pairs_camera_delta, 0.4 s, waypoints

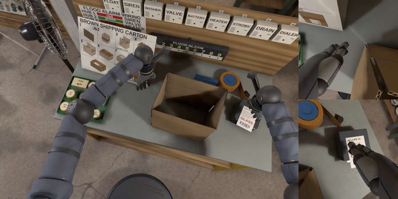R 383 58 841, -51 42 75, 83 0 56, 30, tips 55 104 74, 27 144 97, 5 154 102, -18 145 98, -40 123 85. L 30 -30 877, 39 86 34, 36 20 -91, 29, tips 56 -104 74, 27 -143 97, 4 -153 102, -18 -145 98, -40 -123 85. Base. Camera 992, -1 -37 -93

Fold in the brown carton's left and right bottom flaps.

R: position x=+22 y=+25 z=-3 rotation rx=+13.9 ry=-7.2 rz=-36.2 grip=-1 thumb thumb_x=+0 thumb_y=-1 thumb_z=+0 index index_x=+0 index_y=-1 index_z=+1 middle middle_x=+0 middle_y=-1 middle_z=+1 ring ring_x=+0 ring_y=+0 ring_z=+0 little little_x=+0 little_y=+0 little_z=+0 | L: position x=-37 y=-1 z=-3 rotation rx=+11.5 ry=+10.4 rz=+27.6 grip=+1 thumb thumb_x=+0 thumb_y=+0 thumb_z=+0 index index_x=+0 index_y=+0 index_z=+0 middle middle_x=+0 middle_y=+0 middle_z=+0 ring ring_x=+0 ring_y=+0 ring_z=+0 little little_x=+0 little_y=+0 little_z=+0 | base forward=+0 left=+0 turn_left=+0.0
